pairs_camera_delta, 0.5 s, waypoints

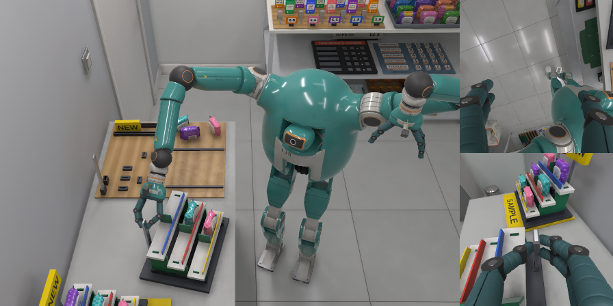R -290 245 1599, -23 97 -5, -96 -22 17, 3, tips 0 -11 145, 12 10 147, -12 10 147. L 511 -23 1417, 1 69 73, -93 -27 27, 126, tips 0 75 145, 12 -74 147, -12 -74 147. Base. Camera 1543, -1 -69 -73

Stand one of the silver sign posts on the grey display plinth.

R: position x=-1 y=+0 z=+1 rotation rx=+0.1 ry=+0.0 rz=+0.0 grip=+9 thumb thumb_x=+0 thumb_y=-5 thumb_z=+0 index index_x=+0 index_y=+5 index_z=+0 middle middle_x=+0 middle_y=+5 middle_z=+0 | L: position x=+0 y=+0 z=+0 | base forward=+0 left=+0 turn_left=+0.0
